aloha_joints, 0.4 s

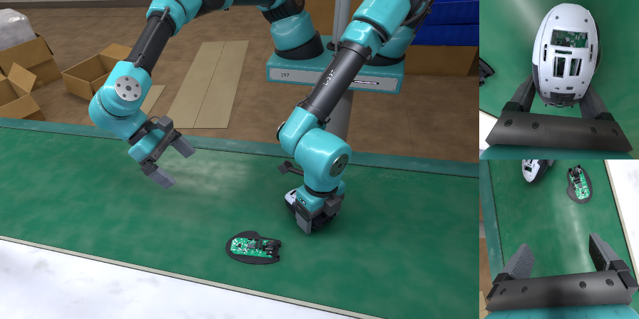R joints 5 63 45 20 76 78, 800 -242 142, -2 64 -77, 100 3 0, 94. L joints -13 67 71 -26 49 -95, 760 78 23, 0 0 -100, -80 60 0, 74. Camera 1246 134 648, -67 -32 -67, -35 93 -10
[-0.229, 1.177, 1.247, -0.461, 0.857, -1.661, 0.78, 0.086, 1.098, 0.786, 0.352, 1.324, 1.355, 1.00]

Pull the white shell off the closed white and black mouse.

[-0.206, 1.136, 1.331, -0.483, 0.812, -1.192, 0.68, 0.086, 1.098, 0.786, 0.352, 1.324, 1.355, 1.00]
